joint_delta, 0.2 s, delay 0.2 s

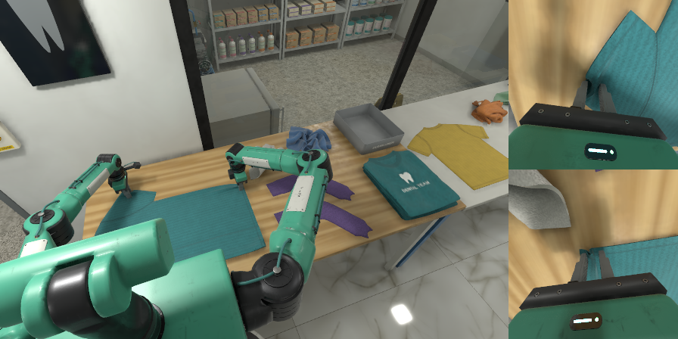R joints 83 42 -107 77 -90 68 -54, 669 -321 14, 0 0 -100, -100 0 0, 22. L joints 78 9 -97 31 92 -75 -69, 802 179 15, 0 -1 -100, -100 1 0, 23. Torso joints 647. Base. Camera -97 -156 990, 64 -20 -74, -32 -95 -2

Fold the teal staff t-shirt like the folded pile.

R498506498511495495507491 L497505500512500496507490 B500500500
